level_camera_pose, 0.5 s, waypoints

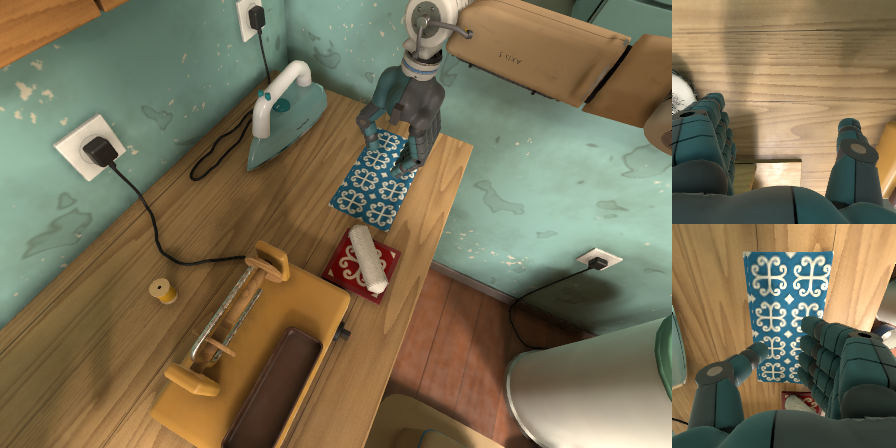R 148 476 475, -4 100 1, 89 4 -45, 45, tips 0 -37 181, 43 34 184, 14 34 184, -14 34 184, -43 34 184. L -336 481 -185, -1 100 1, 45 0 89, 156, tips 0 97 180, 43 -93 183, 14 -93 183, -14 -93 183, -43 -93 183. Camera 558, 6 86 51, 100 -7 0
R537619369496600501589504455045t500500500i500500500m500500500r500500500l500500500 L416620204499600501545500589156t500500500i500500500m500500500r500500500l500500500

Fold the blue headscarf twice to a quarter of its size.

R538632369500600498589499455046
